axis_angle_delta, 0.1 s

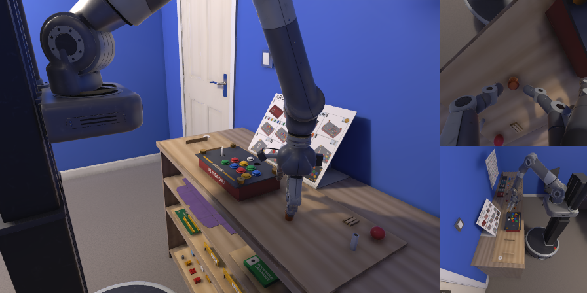R 497 -260 66, 0 0 -100, 67 74 0, 39, tips 0 -32 176, 30 125 157, 0 30 178, -30 124 158. Base. Camera -5 -688 477, 49 79 -36, 85 -53 1

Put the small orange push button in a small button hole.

position: 0.0 0.0 -1.5; rotation: -0.39 -0.89 0.23 0.2; gripper: 3.4; thumb: 0.0 0.4 0.0; index: 0.0 0.0 0.1; middle: 0.0 -0.4 0.0; ring: 0.0 0.1 -0.1
base: 0.0 0.0 0.0
